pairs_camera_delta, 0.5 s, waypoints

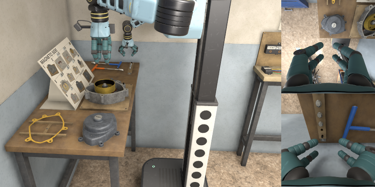R -88 -279 1793, 1 77 63, -100 -3 5, 44, tips 19 -29 113, 19 31 116, -19 33 119, -19 -33 118. L -139 -131 903, 0 88 47, 6 -47 88, 23, tips 18 20 131, 19 -19 131, -19 -20 131, -19 20 131. Base. Camera 1520, 0 -88 -47

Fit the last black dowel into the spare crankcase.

R: position x=+13 y=+7 z=+15 grip=-28 thumb thumb_x=+0 thumb_y=+14 thumb_z=-4 index index_x=+0 index_y=-16 index_z=-7 middle middle_x=+0 middle_y=-17 middle_z=-9 ring ring_x=+0 ring_y=+16 ring_z=-9 | L: position x=+0 y=+0 z=+0 grip=+1 thumb thumb_x=+0 thumb_y=-1 thumb_z=+0 index index_x=+0 index_y=+0 index_z=+0 middle middle_x=+0 middle_y=+0 middle_z=+0 ring ring_x=+0 ring_y=+1 ring_z=+0
